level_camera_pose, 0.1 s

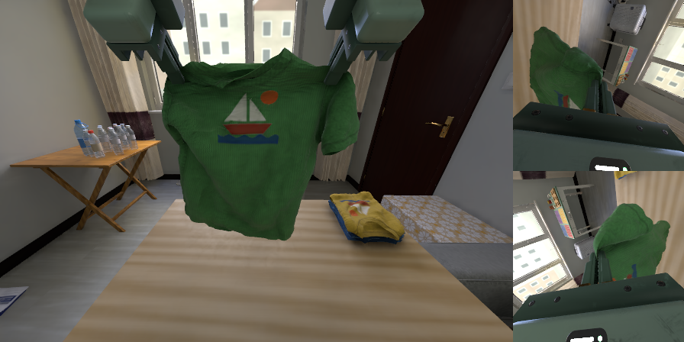R 123 -31 317, -1 63 78, 0 78 -63, 3. L -131 -32 319, 0 62 78, 0 -78 62, 4. Base. Head 0 24. Camera 447, 0 41 91, 100 0 0
R531492329499563578500578437003 L467492330500562578500422562004 B500500500 E500500

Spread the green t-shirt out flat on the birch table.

R531492329500563578500578437000 L467492330499562579500421562000 B497516500 E500501
